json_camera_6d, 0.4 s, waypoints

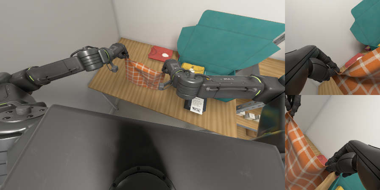R 111 -125 484, -11 0 99, -8 -100 -1, 0, tips 13 37 105, 19 42 105, 6 40 107, -11 38 102, -23 40 92. L -85 -203 505, 31 4 95, -41 91 9, 0, tips 10 -42 102, 19 -41 105, 0 -44 108, -11 -38 102, -23 -40 92. Base. Camera 1490, 0 -41 -91
{"right": {"position": [0.111, -0.125, 0.484], "rotation": [-0.991, 0.077, -0.105, -0.077, -0.997, -0.006], "gripper": 0.000, "thumb": [0.013, 0.037, 0.105], "index": [0.019, 0.042, 0.105], "middle": [0.006, 0.040, 0.107], "ring": [-0.011, 0.038, 0.102], "little": [-0.023, 0.040, 0.092]}, "left": {"position": [-0.085, -0.203, 0.505], "rotation": [0.858, 0.416, -0.301, -0.408, 0.908, 0.092], "gripper": 0.000, "thumb": [0.010, -0.042, 0.102], "index": [0.019, -0.041, 0.105], "middle": [0.000, -0.044, 0.108], "ring": [-0.011, -0.038, 0.102], "little": [-0.023, -0.040, 0.092]}, "base": [0.000, 0.000, 0.000]}

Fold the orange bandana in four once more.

{"right": {"position": [0.123, -0.122, 0.486], "rotation": [-0.999, 0.028, -0.018, -0.027, -0.999, -0.034], "gripper": 0.000, "thumb": [0.016, 0.064, 0.093], "index": [0.016, 0.027, 0.099], "middle": [0.004, 0.031, 0.102], "ring": [-0.011, 0.038, 0.102], "little": [-0.023, 0.040, 0.092]}, "left": {"position": [-0.087, -0.194, 0.519], "rotation": [0.866, 0.394, -0.309, -0.390, 0.918, 0.075], "gripper": 0.000, "thumb": [0.015, -0.060, 0.093], "index": [0.016, -0.029, 0.099], "middle": [0.004, -0.032, 0.102], "ring": [-0.011, -0.039, 0.102], "little": [-0.023, -0.040, 0.092]}, "base": [0.000, 0.000, 0.000]}
